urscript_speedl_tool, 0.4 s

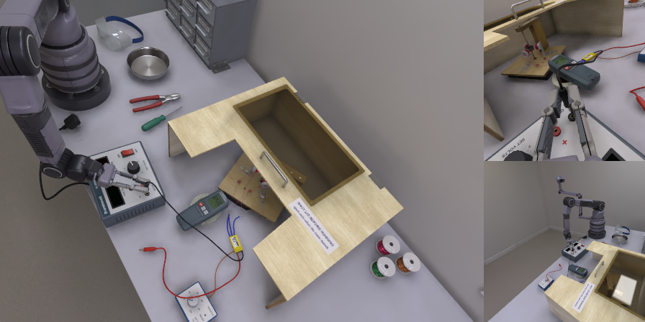R -122 749 361, 96 26 -9, -9 0 -100, 9. Camera 868, 15 84 52, 98 -18 0

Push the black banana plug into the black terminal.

speedl(in_tool([-0.026, 0.002, 0.001, 0.00, -0.02, 0.00]), a=5)
rq_move(255)
